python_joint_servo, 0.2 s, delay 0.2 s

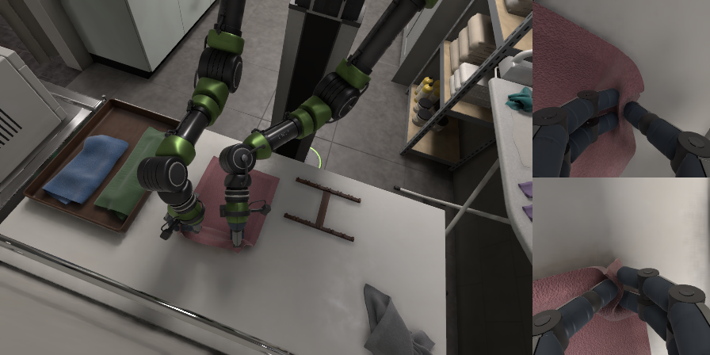R joints -4 33 64 24 -87 97, 694 -178 915, 11 -27 -96, -10 -96 26, 0, tips 0 -12 145, 12 5 147, -12 3 146. L joints -33 26 67 -54 -61 -112, 677 -18 911, 34 13 -93, 87 35 36, 2, tips 0 10 146, 12 -10 147, -12 -9 147. Torso joints 694. Base. Camera 859 59 1628, -48 -8 -87, -32 94 9
right.servo_j([-0.062, 0.577, 1.124, 0.411, -1.512, 1.689])
right.gripper.move(0.000)
right.move_thumb(0.000, -0.012, 0.145)
right.move_index(0.012, 0.005, 0.147)
right.move_middle(-0.012, 0.003, 0.146)
left.servo_j([-0.568, 0.457, 1.164, -0.951, -1.058, -1.949])
left.gripper.move(0.002)
left.move_thumb(0.000, 0.010, 0.146)
left.move_index(0.012, -0.010, 0.147)
left.move_middle(-0.012, -0.009, 0.147)
torso.move(0.694)
base.move(0.000, 0.000, 0.000)

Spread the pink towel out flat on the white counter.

right.servo_j([-0.089, 0.687, 0.920, 0.320, -1.439, 1.662])
right.move_thumb(0.000, 0.004, 0.138)
right.move_index(0.012, -0.007, 0.141)
right.move_middle(-0.012, -0.007, 0.141)
left.servo_j([-0.563, 0.542, 0.993, -1.060, -1.044, -1.813])
left.gripper.move(0.000)
left.move_thumb(0.000, -0.008, 0.137)
left.move_index(0.012, 0.004, 0.141)
left.move_middle(-0.012, 0.005, 0.141)
